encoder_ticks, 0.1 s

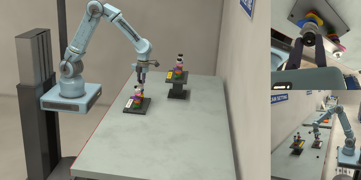R joints 16 22 13 113 -21 53 113, 501 -43 141, 0 0 -100, 81 -59 0, 26. Torso joints 511. Base. Camera 790 -1773 783, -17 91 -37, 98 20 2
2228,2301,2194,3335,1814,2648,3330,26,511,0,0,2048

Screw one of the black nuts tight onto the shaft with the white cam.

2165,2291,2107,3346,1862,2638,3602,18,511,0,0,2048
